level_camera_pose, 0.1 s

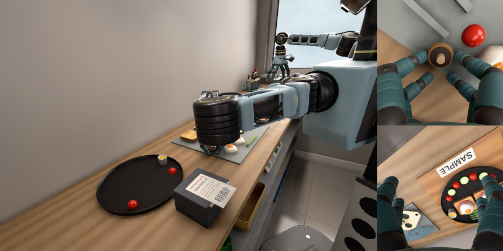R 534 199 1096, 0 100 0, -94 0 -35, 112, tips 19 -66 131, 19 66 131, -19 66 131, -19 -66 131. L 68 394 641, 0 100 0, 100 0 4, 33, tips 19 25 130, 19 -24 131, -19 -18 129, -19 18 129. Base. Camera 418, -3 39 92, 100 8 0
R634550524500600500406500465112t500500500i500500500m500500500r500500500 L517599410500600500600500504033t500500500i500500500m500500500r500500500 B500500500

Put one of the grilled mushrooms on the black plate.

L516593409500600500600500509018t500497499i500505499
